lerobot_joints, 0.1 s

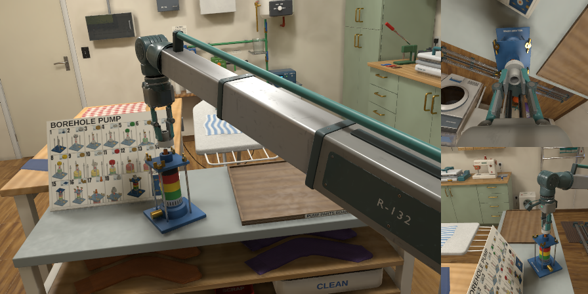R joints -31 103 222 222 0 -103 4, 808 449 264, 0 0 -100, 46 -89 0, 22. Torso joints 663. Camera -205 356 581, 94 -5 -35, -9 -99 -8
{"j1.pos": -30.7, "j2.pos": 102.7, "j3.pos": 222.1, "j4.pos": 222.1, "j5.pos": -0.2, "j6.pos": -102.9, "j7.pos": 3.5, "grip.pos": 23, "t1.pos": 663.5}

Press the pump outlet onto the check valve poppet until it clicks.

{"j1.pos": -30.8, "j2.pos": 102.6, "j3.pos": 222.6, "j4.pos": 222.6, "j5.pos": 0.0, "j6.pos": -102.7, "j7.pos": 3.7, "grip.pos": 17, "t1.pos": 663.5}
